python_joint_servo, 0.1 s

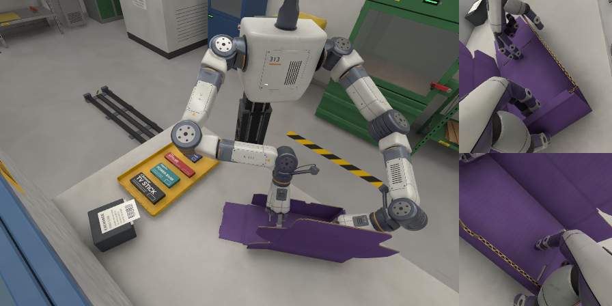R joints 59 27 -81 103 38 -87 85, 507 -58 908, -20 5 -98, 96 -19 -20, 82, tips 21 14 124, 23 103 125, 8 117 122, -10 40 66, -21 39 60. L joints 68 21 -71 47 103 -80 -90, 627 128 923, 4 3 -100, 31 95 4, 18, tips 16 -28 125, 23 -62 125, 6 -61 124, -9 -42 51, -21 -41 54. Torso joints 782. Base. Camera 877 -349 1663, -65 15 -74, 15 99 8
right.servo_j([1.038, 0.476, -1.422, 1.797, 0.657, -1.527, 1.489])
right.gripper.move(0.082)
right.move_thumb(0.021, 0.014, 0.124)
right.move_index(0.023, 0.103, 0.125)
right.move_middle(0.008, 0.117, 0.122)
right.move_ring(-0.010, 0.040, 0.066)
right.move_little(-0.021, 0.039, 0.060)
left.servo_j([1.182, 0.364, -1.245, 0.812, 1.797, -1.394, -1.580])
left.gripper.move(0.018)
left.move_thumb(0.016, -0.028, 0.125)
left.move_index(0.023, -0.062, 0.125)
left.move_middle(0.006, -0.061, 0.124)
left.move_ring(-0.009, -0.042, 0.051)
left.move_little(-0.021, -0.041, 0.054)
torso.move(0.782)
base.move(0.000, 0.000, 0.000)

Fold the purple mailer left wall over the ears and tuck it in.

right.servo_j([1.034, 0.466, -1.419, 1.765, 0.687, -1.518, 1.470])
right.gripper.move(0.079)
right.move_thumb(0.020, 0.014, 0.124)
right.move_middle(0.008, 0.111, 0.124)
left.servo_j([1.179, 0.342, -1.243, 0.743, 1.805, -1.422, -1.604])
left.move_thumb(0.016, -0.030, 0.125)
left.move_middle(0.006, -0.062, 0.124)
left.move_ring(-0.009, -0.042, 0.053)
left.move_little(-0.021, -0.041, 0.053)
torso.move(0.781)
